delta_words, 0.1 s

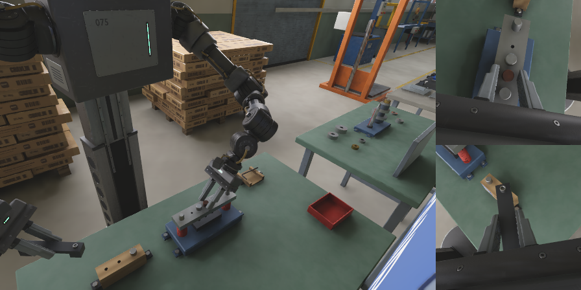R -346 517 325, 70 71 4, 6 0 -100, 24. L 0 559 522, -49 79 -38, -62 0 79, 30. Base. Camera 670, 3 55 83, 100 -6 0

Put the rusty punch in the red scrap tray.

R up 1 tipaway 0 close 23 L right 1 away 1 close 30 B500500500
